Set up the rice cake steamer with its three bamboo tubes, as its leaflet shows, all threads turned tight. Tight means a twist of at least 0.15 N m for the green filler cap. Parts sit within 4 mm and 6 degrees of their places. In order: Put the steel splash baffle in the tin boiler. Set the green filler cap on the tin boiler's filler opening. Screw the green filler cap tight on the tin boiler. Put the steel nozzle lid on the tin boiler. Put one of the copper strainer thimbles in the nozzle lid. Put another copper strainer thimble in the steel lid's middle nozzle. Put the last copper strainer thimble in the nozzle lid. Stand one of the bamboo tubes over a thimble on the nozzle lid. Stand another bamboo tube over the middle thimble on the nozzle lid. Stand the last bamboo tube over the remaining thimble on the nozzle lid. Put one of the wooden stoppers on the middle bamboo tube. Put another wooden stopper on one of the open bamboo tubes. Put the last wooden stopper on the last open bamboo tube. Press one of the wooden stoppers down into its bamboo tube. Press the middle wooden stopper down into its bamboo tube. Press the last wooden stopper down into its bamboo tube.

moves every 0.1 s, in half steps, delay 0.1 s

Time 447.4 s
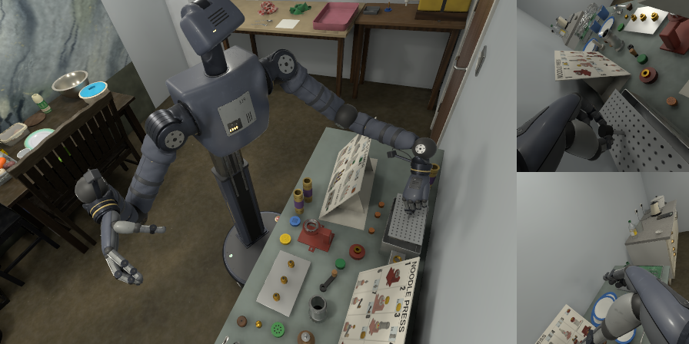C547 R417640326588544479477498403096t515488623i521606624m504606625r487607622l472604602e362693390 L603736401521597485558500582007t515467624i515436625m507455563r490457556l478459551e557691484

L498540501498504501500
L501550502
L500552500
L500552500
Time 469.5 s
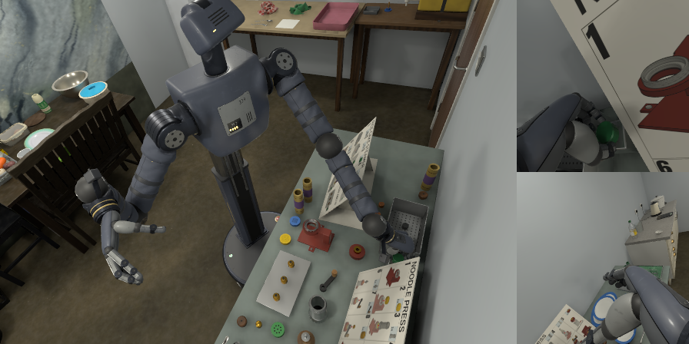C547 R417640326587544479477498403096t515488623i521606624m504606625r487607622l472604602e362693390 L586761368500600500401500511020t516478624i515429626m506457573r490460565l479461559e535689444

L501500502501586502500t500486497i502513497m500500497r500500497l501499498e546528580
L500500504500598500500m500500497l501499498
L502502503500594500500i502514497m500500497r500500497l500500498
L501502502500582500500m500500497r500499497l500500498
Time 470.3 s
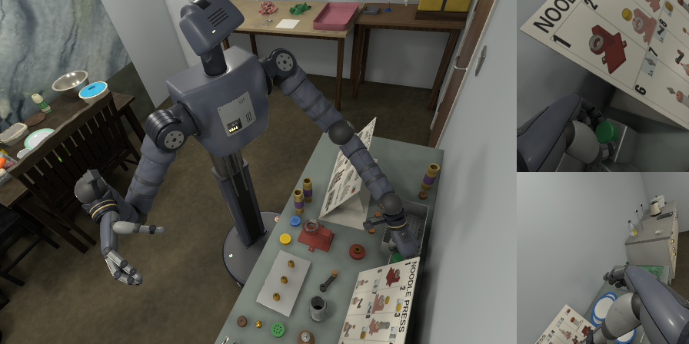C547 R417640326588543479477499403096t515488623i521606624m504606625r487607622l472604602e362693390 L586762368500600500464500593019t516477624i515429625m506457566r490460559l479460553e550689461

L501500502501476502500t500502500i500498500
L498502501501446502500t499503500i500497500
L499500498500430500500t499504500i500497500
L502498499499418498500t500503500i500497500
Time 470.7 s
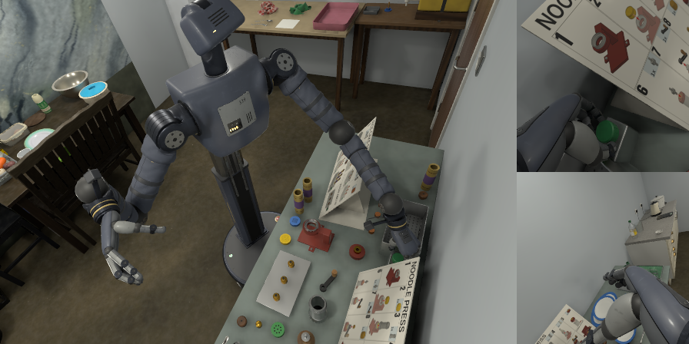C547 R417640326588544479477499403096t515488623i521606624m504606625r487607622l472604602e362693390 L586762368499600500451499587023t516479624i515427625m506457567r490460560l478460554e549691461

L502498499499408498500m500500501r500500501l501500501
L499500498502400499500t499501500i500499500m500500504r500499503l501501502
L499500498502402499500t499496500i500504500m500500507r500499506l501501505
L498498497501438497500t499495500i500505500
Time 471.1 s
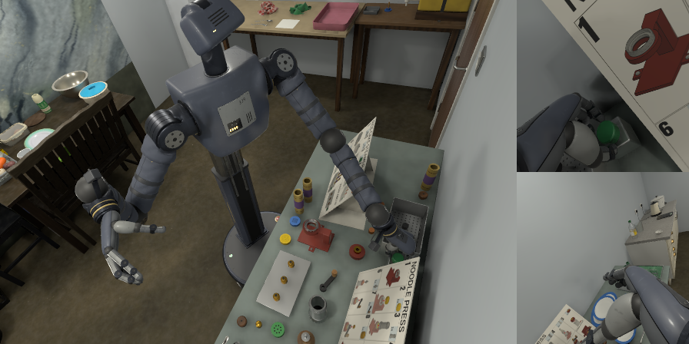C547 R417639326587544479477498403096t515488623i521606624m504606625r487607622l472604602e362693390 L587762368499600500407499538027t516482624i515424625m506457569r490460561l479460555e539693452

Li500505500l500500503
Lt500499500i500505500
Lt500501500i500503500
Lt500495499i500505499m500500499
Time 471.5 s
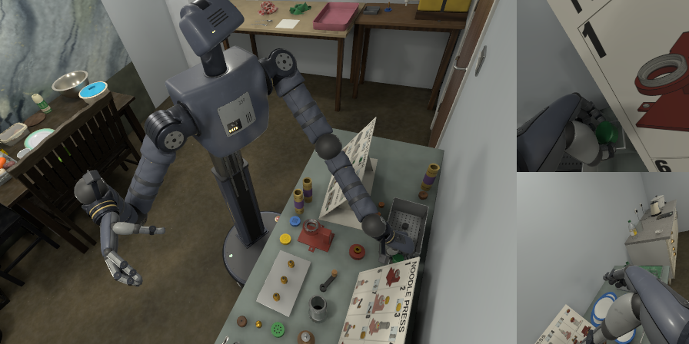C547 R417640325588544479477499403096t515488623i521606624m504606625r487607622l472604602e362693390 L586762367501600500401501511021t515479624i515428626m506457574r490460566l479461559e535689444

Lt500489498i501509498m500500497r500500497l500500498
L498500501500504500500t500485497i501512497l501500497
L498500501501538502500m500500497r500500497
L501500502501578502500t501486497i502513497m500500497r500500497l501499497
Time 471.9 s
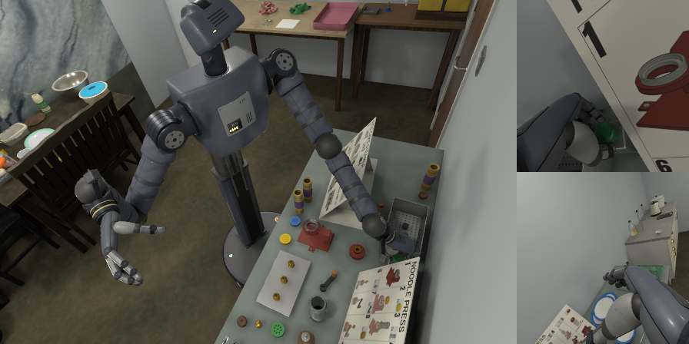C547 R417640325588544479477499403096t515488623i521606624m504606625r487607622l472604602e362693390 L586762367501600500401501513020t515478624i515430625m506457572r490460564l479461558e535689444

L501500502498596501500m500500497r500500497e548520581
L501500502498596501500m500500497r500500497l500500498
L500500500498588501500t499487497m500500497r500500497l500500498
L500500500498576501500
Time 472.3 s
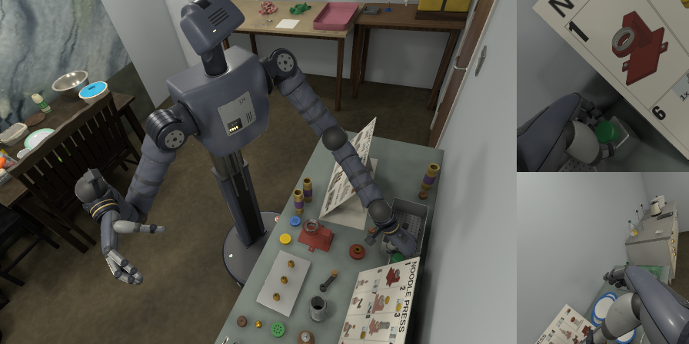C547 R417639326588544479477498403096t515488623i521606624m504606625r487607622l472604602e362693390 L586762368500600501429500570019t516477624i515429625m506457568r490460560l479460555e544693459

L500500500500568500500t499489498i501512498m500500498l500500498
L501498502500544500500t500496499i500505499m500500499l501500500
Lt501500500i500499500m500500501r500500501l500500501
L500500500499482503500t501502500i501498500m500500502
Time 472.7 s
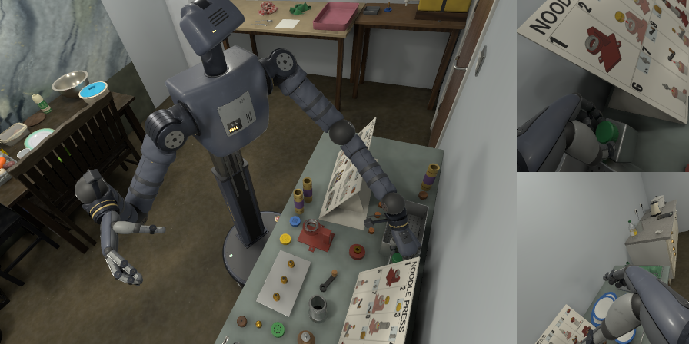C547 R417640326588544479477499403096t515488623i521606624m504606625r487607622l472604602e362693390 L586762368501600500469500595019t516477624i515429626m506457566r490460558l479460553e550689461

L500500500501450502500t500503500i501497500
L500500500500434500500t500503500i500497500
L500500500499422498500
L499500498499408498500m500500503r500500502l500500502
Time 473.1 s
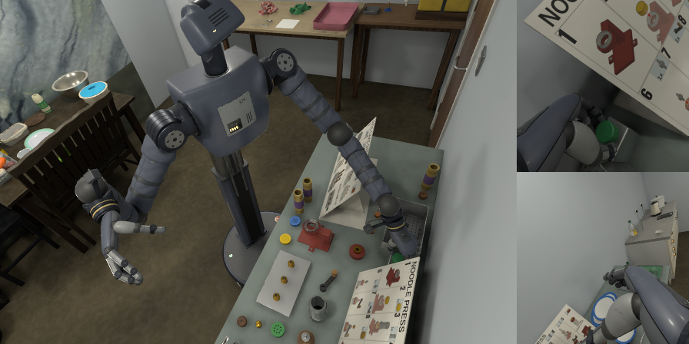C547 R417640326588544479477499403096t515488623i521606624m504606625r487607622l472604602e362693390 L586762368499600500442499582024t516480624i516426626m506457567r490460560l478460554e547692461

L501498497502400499500t499501500m500500505l501501503
L499498498502400499500t499498500i500502500m500500506r500500506l500501505
L497498499501428497500t499495500i500505500
L498500501502470499500
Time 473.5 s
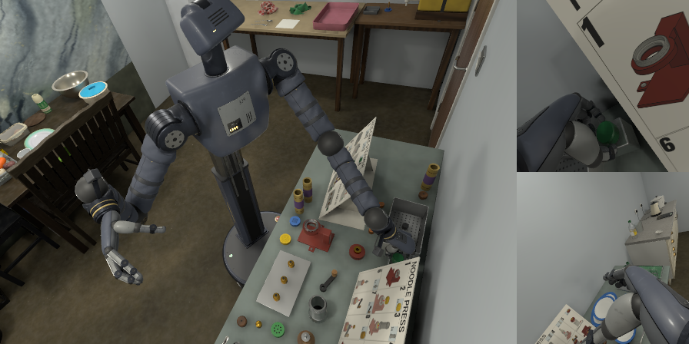C547 R417640326587544479477498403096t515488623i521606624m504606625r487607622l472604602e362693390 L586762368499600499403499524025t516481624i515425626m506457572r491460563l479461557e537691448

Lt500496500i500505500
L501500502t500499500i500503500
L501500502500502500500t500494499i500507499m500500499r500500499l501499499
L500500500500504500500t500489497i501512497m500500497r500500497l501499497
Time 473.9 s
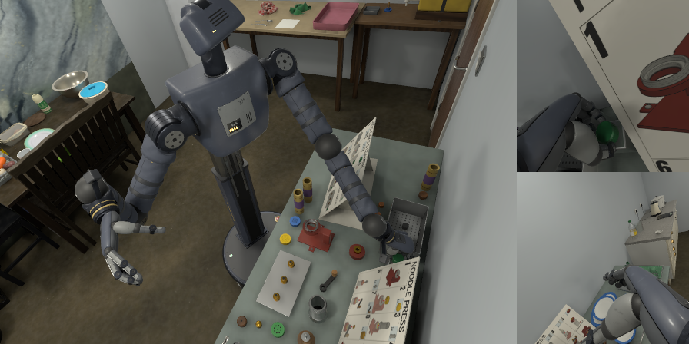C547 R417640326588544479477498403096t515488623i521606624m504606625r487607622l472604602e362693390 L586762368500600500401500511021t516478625i515429626m506457574r490460566l478461559e535689443

L500500500500532500500t500487497i501513497
L500500500500572500500t500486497i501514497m500500497r500500497l501500497
L499500503500594500500i502513497m500500497r500500497l500500498
L499500503500598500500m500500497l500500498e548504564
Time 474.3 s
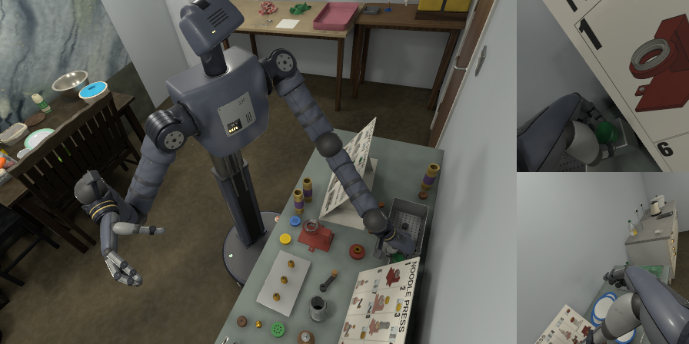C547 R417640325588543479477499403096t515488623i521606624m504606625r487607622l472604602e362693390 L586762367500600500407500537019t515477624i515430625m507457571r491460563l479460556e538693451

L501500502498588501500m500500497r500500497l500500498
L500500500498576501500
L500500500500570500500t499488498m500500497l500500498
L501500502500550500500t500494499i501507499m500500499l500500499
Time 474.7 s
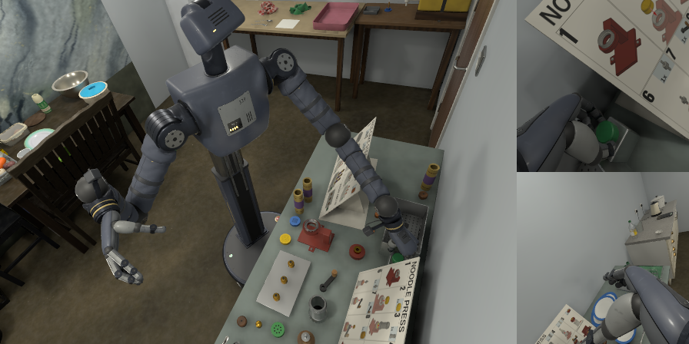C547 R417640326588544479477498403096t515488623i521606624m504606625r487607622l472604602e362693390 L586762368500600500449500586019t516477624i515429626m507457567r491460559l479460554e547692461

L501500502498524501500t501500500i500499500m500500501r500500501l500500501
L501500502499490503500t500501500i500498500m500500502
L500500500501454502500t500503500i500497500
L500500500500436500500t500504500i500497500
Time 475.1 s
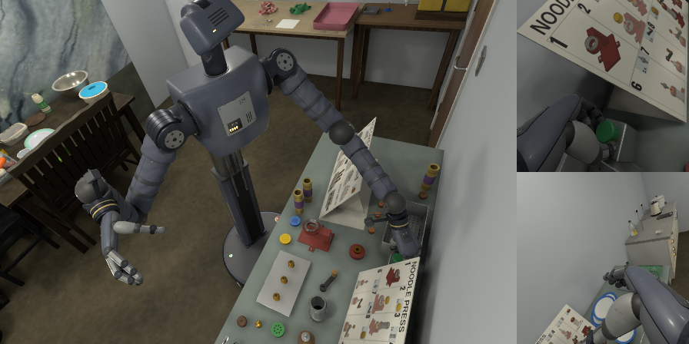C547 R417640326588544479477499403096t515488623i521606624m504606625r487607622l472604602e362693390 L586762368500600500466500594021t516478624i515428626m507457567r491460560l479460554e549690461

L499500498499424498500i500497500
L499500498500412500500t500502500m500500502r500500502l500500502
L499500498500402500500t499501500m500500504
L501498497502398499500m500500505
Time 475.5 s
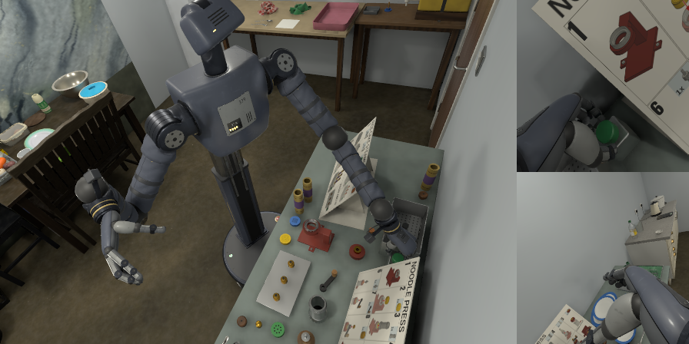C547 R417640326587544479477498403096t515488623i521606624m504606625r487607622l472604602e362693390 L586762368499600500421499561026t516481624i515424626m507457568r491460561l479460555e542694457

L499498498501420497500t499495500i500506500m500500505r499500505l500501504
L497498499501462497500
Li500506500
Lt500496500i500502500
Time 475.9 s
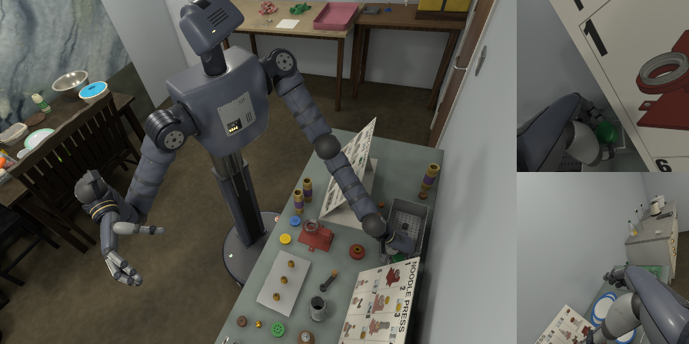C547 R417640325588544479477499403096t515488623i521606624m504606625r487607622l472604602e362693390 L586762367500600499401500511021t515478624i515427626m507457574r490460565l478461559e534690444

Lt500497499i500505499
L500500500500502500500t500492498i501510497m500500498r500499498l501499498
L502500499500526500500t500487497i501514496m500500497r500500497
L500500500501564502500m500500497l501499497
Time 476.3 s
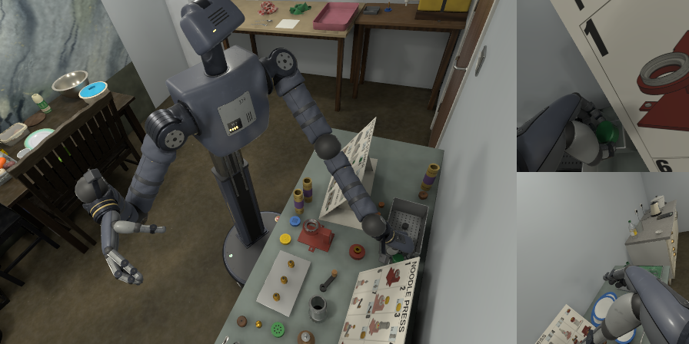C547 R417640326587544479477498403096t515488623i521606624m504606625r487607622l472604602e362693390 L586762368500600499401500511020t516478624i515429626m507457574r490460566l478461559e534689443

L498500501500590500500m500500497r500500497
L499500503500598500500m500500497r500500497l501500498
L501500502500592500500m500500497r500500497l500500498
L500500500498580501500
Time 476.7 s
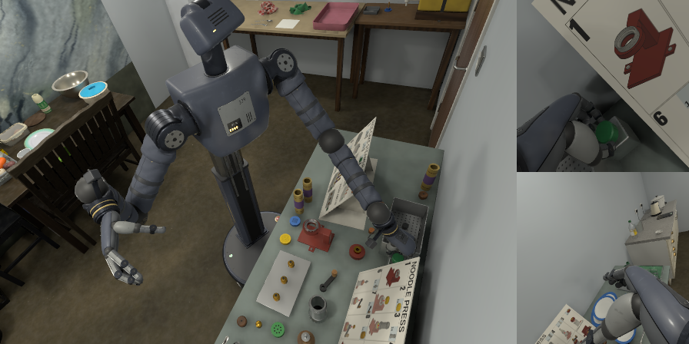C547 R417639326588544479477498403096t515488623i521606624m504606625r487607622l472604602e362693390 L586762368500600501424500565019t516477624i514430625m507457570r490460562l479460556e541695457

L500500500498572501500m500500497r500500497l500500498
L501498502498556501500t499493499i501507499m500500499r500500499
L501498502498528501500t500499500i500501500m500500501r500500501l500500501
L500500500500496500500t500501500i500499500
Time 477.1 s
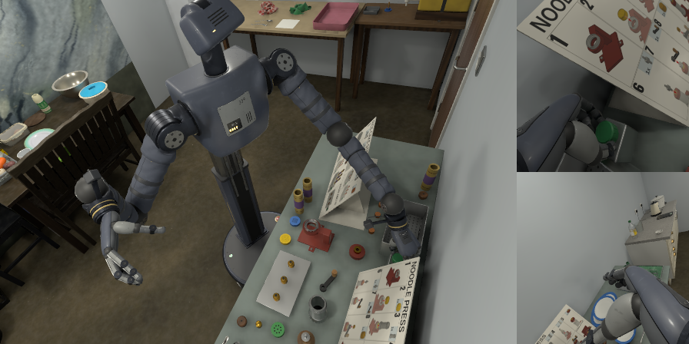C547 R417640326588544479477499403096t515488623i521606624m504606625r487607622l472604602e362693390 L586762368500600500467500594019t516477624i514429625m507457567r490460559l479460554e548691460

L500500500501462502500t500503500i500498500
L498500501500440500500t500503500i500497500
L500500500500426500500
L502500499500412500500i500498500
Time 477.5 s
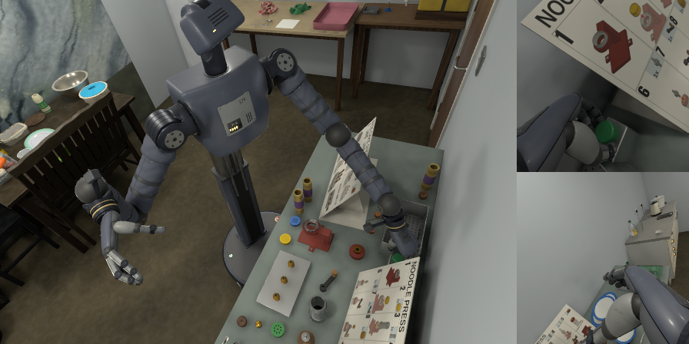C547 R417640326588544479477499403096t515488623i521606624m504606625r487607622l472604602e362693390 L586762368500600500447500585023t516480624i514427625m507457568r490460561l478460555e546693460

L501498497499402498500t499501500m500500502r500500502l501500501
L499500498501398497500t499501500m500500504l500500502
L499498498502414499500t499495500i501505500m499500505r500500505l501501504
L497498499502456499500
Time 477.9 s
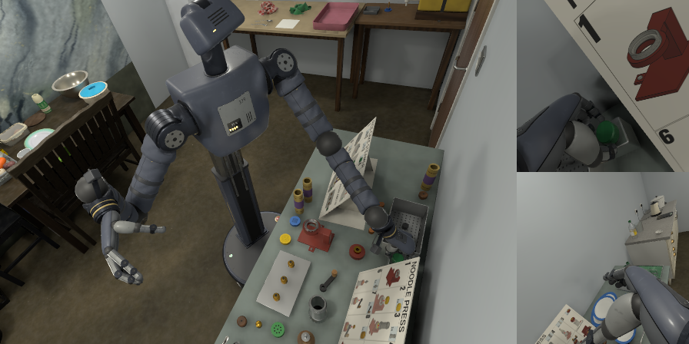C547 R417640326587544479477498403096t515488623i521606624m504606625r487607622l472604602e362693390 L587762368500600499405500530026t516481624i514425625m507457570r490460563l479460556e535693449

Lt499495500i500505500
Lt500499500i500501500
Lt500495499i501506499r500500499l500500499
Lt500490498i501510498m500500497r500500497l500500498
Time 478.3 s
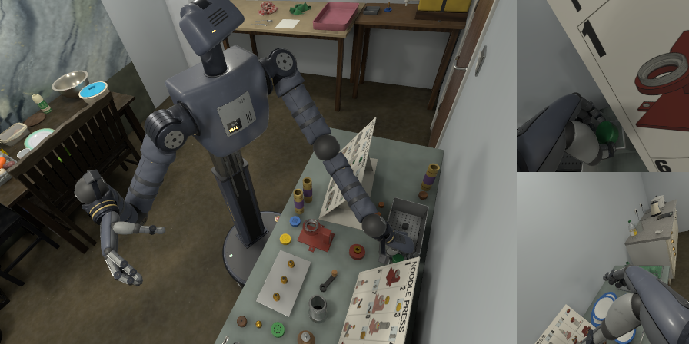C547 R417640326588544479477499403096t515488623i521606624m504606625r487607622l472604602e362693390 L586762367500600500401500511021t515478625i515428626m506457574r490460566l479461560e533689443

Lt500487497i501513497l501500497
Lm500500497r500500497
Lt500487497i502513497m500500497r500500497l501499497e515496505
Lm500500497r500500497
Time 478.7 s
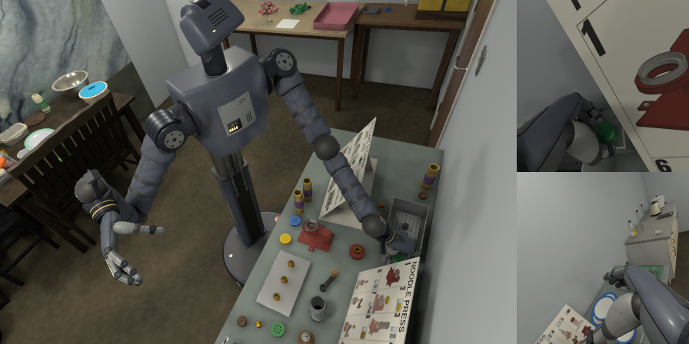C547 R417640326588544479477499403096t515488623i521606624m504606625r487607622l472604602e362693390 L586762368500600500401500512019t516477624i515429625m506457571r490460563l479461557e533689443

Lm500500497r500500497l500500498e519490505
Lm500500497r500500497l500500498
Le515490502
Lm501500497r500499498l500499498
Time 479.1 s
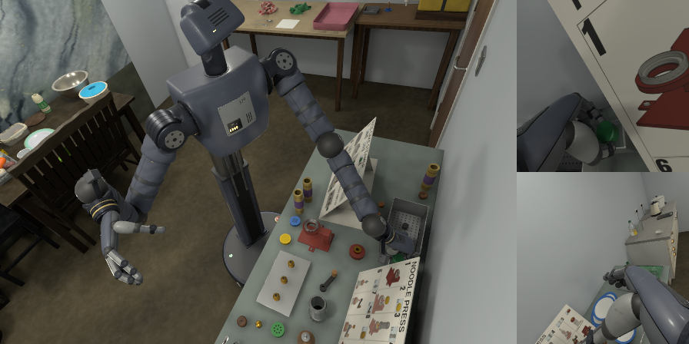C547 R417640326588544479477498403096t515488623i521606624m504606625r487607622l472604602e362693390 L586762368500600500401500512019t516477624i516429625m506457567r490460560l479461554e537688444

hold
hold
L500500500500544500500m500499499r499499499l500499499
L500500500500586500500
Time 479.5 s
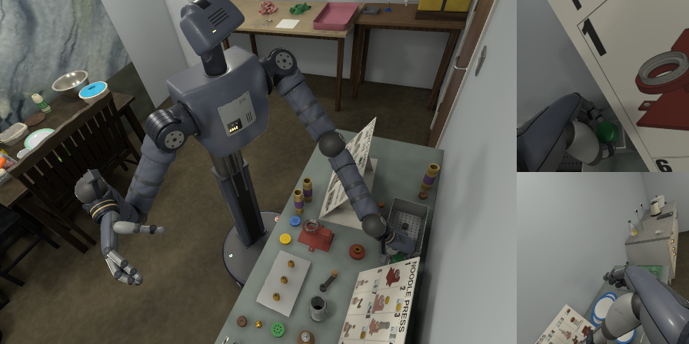C547 R417640326588544479477499403096t515488623i521606624m504606625r487607622l472604602e362693390 L586762368500600500401500511019t516477624i516429625m507457564r490460558l479460552e538687444

L501500502498598501500
L501500502498596501500m500499499r500499499l500499499
L501500502500584500500
L500500500500570500500
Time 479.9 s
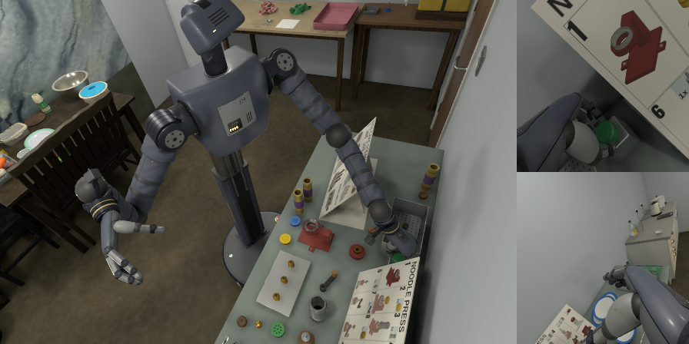C547 R417639326588544479477498403096t515488623i521606624m504606625r487607622l472604602e362693390 L586762368500600500430500571019t516477624i516429625m507456563r490459557l478459551e548691459

L500500500501564502500t500488498r500499499
L501500502498546501500t500494499i500506499r500499500
L501500502498520501500t501500500i500499500r500501500
L501500502500488500500t500501500i500498500r500501500
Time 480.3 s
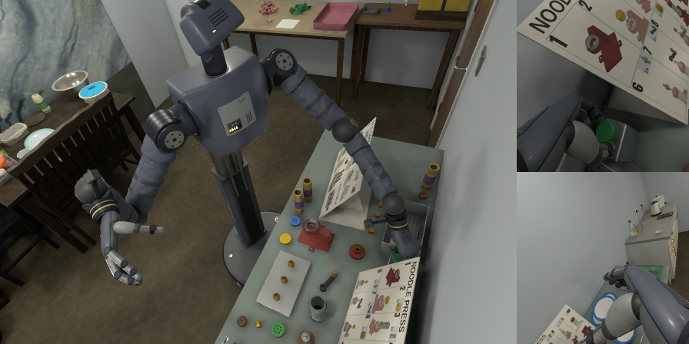C547 R417640326588544479477499403096t515488623i521606624m504606625r487607622l472604602e362693390 L586762368500600500468500595020t516477624i515429625m507455563r490458556l478458551e553687461

L500500500500458500500t500503500i501497500
L500500500500442500500t499503500i500497500
L499500498500430500500t500503500i500498500
L499500498500418500500m500501502r500500502l500501501
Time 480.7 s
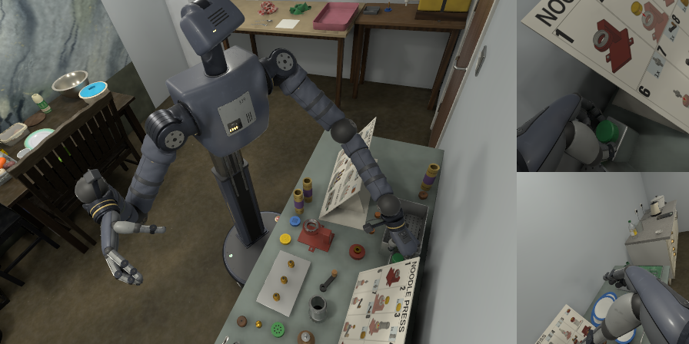C547 R417640326588544479477499403096t515488623i521606624m504606625r487607622l472604602e362693390 L586762368500600500446500584024t516479624i516426625m507455563r490459556l478458551e551689461

L499500498500408500500t500502500m500501506r500501504l500501503
L501498497499400498500l500502503
L499498498501410497500t499495500i499504500m499500509r500501508l501502508
L497498499502450499500
